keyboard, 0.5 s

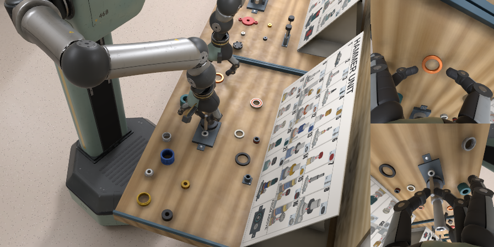R 58 1032 853, 9 98 19, -85 -3 53, 4, tips 0 -12 144, 23 79 145, 0 10 146, -23 78 145. L 112 1120 1126, 0 100 -1, 100 0 -4, 55, tips 0 37 134, 23 -98 133, 0 -35 135, -23 -98 133. Camera 1945, 0 78 62, 100 0 0

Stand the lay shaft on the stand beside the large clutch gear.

R> f23 j2 x4
